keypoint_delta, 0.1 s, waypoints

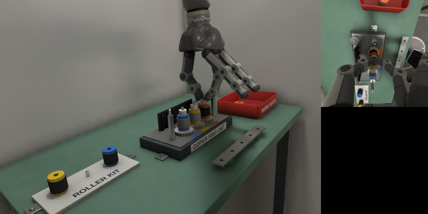R 102 164 630, 3 100 -3, 74 -5 -67, 6, tips 0 -17 176, 30 125 157, 0 12 178, -30 124 157. Camera 276, -3 30 96, 100 9 0

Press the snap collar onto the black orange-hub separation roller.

R500501499504500497496500504t500504498i500498501m500492496r500497502
